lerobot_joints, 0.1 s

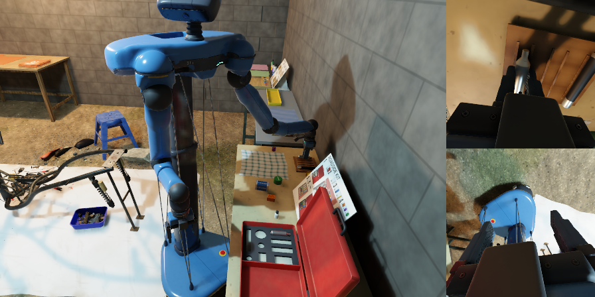R joints 18 -20 127 0 -107 2, 298 -284 94, 0 0 -100, -34 -94 0, 94. L joints 74 30 56 0 -86 -31, 221 724 35, 0 0 -100, 69 -72 0, 21. Torso joints 801. Base. Camera 982 -692 980, -64 58 -51, 66 75 2
{"right_j1.pos": 17.6, "right_j2.pos": -19.7, "right_j3.pos": 126.6, "right_j4.pos": 0.0, "right_j5.pos": -106.6, "right_j6.pos": 2.3, "right_grip.pos": 100, "left_j1.pos": 74.4, "left_j2.pos": 29.9, "left_j3.pos": 55.9, "left_j4.pos": -0.3, "left_j5.pos": -85.7, "left_j6.pos": -30.8, "left_grip.pos": 22, "t1.pos": 801.0, "forward.pos": 0.0, "left.pos": 0.0, "turn_left.pos": 0.0}

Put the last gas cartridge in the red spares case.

{"right_j1.pos": 17.8, "right_j2.pos": -19.7, "right_j3.pos": 126.5, "right_j4.pos": 0.1, "right_j5.pos": -106.6, "right_j6.pos": 2.1, "right_grip.pos": 100, "left_j1.pos": 73.9, "left_j2.pos": 26.7, "left_j3.pos": 67.1, "left_j4.pos": -0.3, "left_j5.pos": -93.7, "left_j6.pos": -30.3, "left_grip.pos": 13, "t1.pos": 801.0, "forward.pos": 0.0, "left.pos": 0.1, "turn_left.pos": 0.0}
